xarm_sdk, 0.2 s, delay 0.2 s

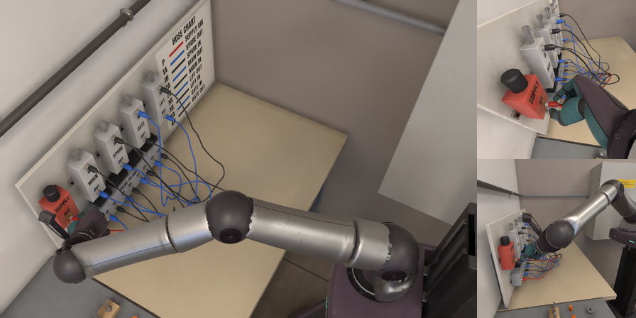R 791 44 219, 68 -22 -69, -38 -92 -8, 7, tips 14 32 124, 16 64 126, 7 44 67, -10 41 59, -21 40 54. Base. Camera 245 507 1280, 16 -57 -80, -96 -27 0
arm.set_servo_cartesian([791.4, 44.2, 219.0, -173.5, -45.7, -27.2])
arm.set_gripper_position(64)
arm.move_thumb(14.2, 31.9, 123.8)
arm.move_index(15.5, 64.1, 125.8)
arm.move_middle(6.8, 44.0, 66.8)
arm.move_ring(-9.7, 41.2, 59.0)
arm.move_little(-21.5, 40.3, 53.7)
base.move(0.0, 0.0, 0.0)

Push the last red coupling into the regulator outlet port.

arm.set_servo_cartesian([777.3, 46.2, 215.1, -153.0, -63.5, -44.5])
arm.set_gripper_position(60)
arm.move_thumb(14.6, 30.6, 124.7)
arm.move_index(15.5, 62.9, 125.8)
arm.move_middle(6.8, 41.7, 70.8)
arm.move_ring(-9.7, 40.1, 65.0)
arm.move_little(-20.6, 38.3, 57.9)
base.move(-0.2, 0.0, 0.0)
